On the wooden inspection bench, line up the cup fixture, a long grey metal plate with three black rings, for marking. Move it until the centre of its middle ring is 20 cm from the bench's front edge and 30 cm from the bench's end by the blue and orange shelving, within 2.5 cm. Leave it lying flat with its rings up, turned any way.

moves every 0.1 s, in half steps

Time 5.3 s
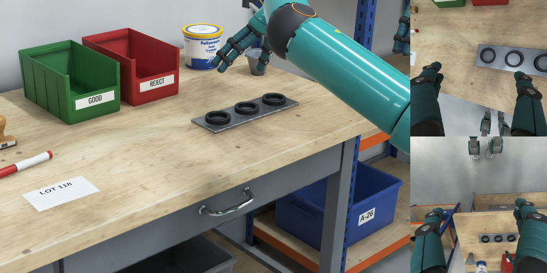C526 R615599575500600500423500436126t500425646i512574647m488574647e666575619 L525624603453588510566527570126t500575645i512426647m488426647e542581524

hold
hold
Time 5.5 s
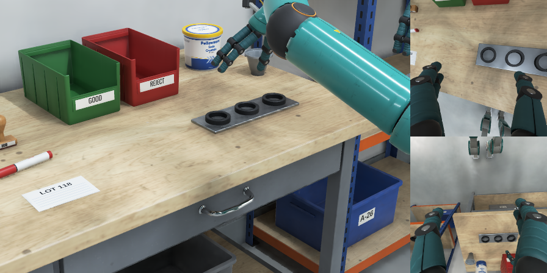C526 R615599575500600500423500436126t500425646i512574647m488574647e666575619 L525624603453588509566527570126t500575645i512426647m488426647e542581524

hold
hold
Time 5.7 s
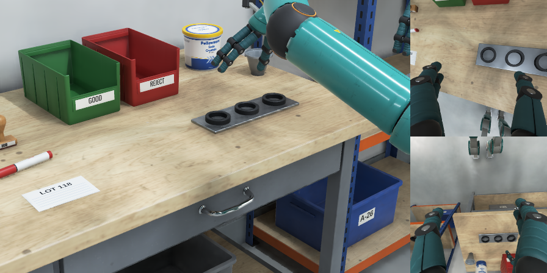C526 R615599575500600500423500436126t500425646i512574647m488574647e666575619 L525624603454588509566527570126t500575645i512426647m488426647e542581524

hold
hold
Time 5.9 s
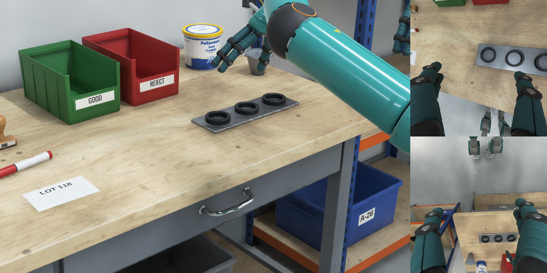C526 R615599575500600500423500436126t500425646i512574647m488574647e666575619 L525624603454588509566527570126t500575645i512426647m488426647e542581524

hold
hold
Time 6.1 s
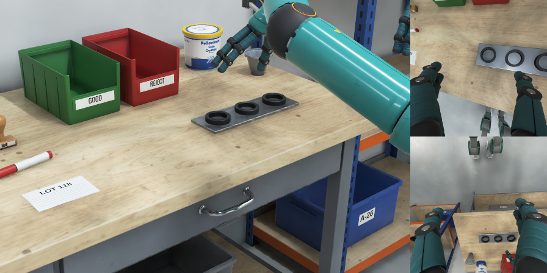C526 R615599575500600500423500436126t500425646i512574647m488574647e666575619 L525624603454588509566527570126t500575645i512426647m488426647e542581524

hold
